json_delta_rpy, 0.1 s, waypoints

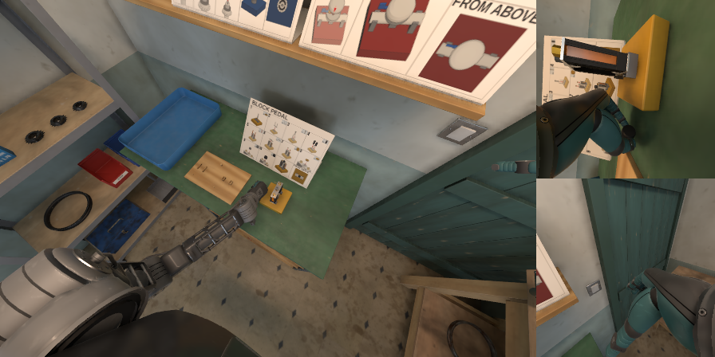R 539 -258 612, 49 29 -82, 50 -87 0, 96, tips 15 -12 123, 21 106 124, 4 106 125, -13 107 122. L 482 265 24, 29 60 -75, -90 43 -1, 12, tips 15 -27 124, 15 -64 125, 7 -44 67, -10 -40 59. Base. Head 31 64. Camera 213 31 846, 38 22 -90, 51 -86 0

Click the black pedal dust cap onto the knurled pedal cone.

{"right": {"position": {"x": 0.0, "y": 0.2, "z": 0.0}, "rotation": {"roll": -0.1, "pitch": 0.1, "yaw": 0.3}}, "left": {"position": {"x": 0.0, "y": 0.1, "z": 19.3}, "rotation": {"roll": 0.0, "pitch": -0.2, "yaw": -0.5}, "grip": 0.00, "thumb": {"thumb_x": 0.9, "thumb_y": -12.2, "thumb_z": -3.0}, "index": {"index_x": 2.0, "index_y": 12.0, "index_z": -3.0}, "middle": {"middle_x": 0.0, "middle_y": 0.0, "middle_z": -2.3}, "ring": {"ring_x": 0.0, "ring_y": -1.0, "ring_z": -1.2}}}
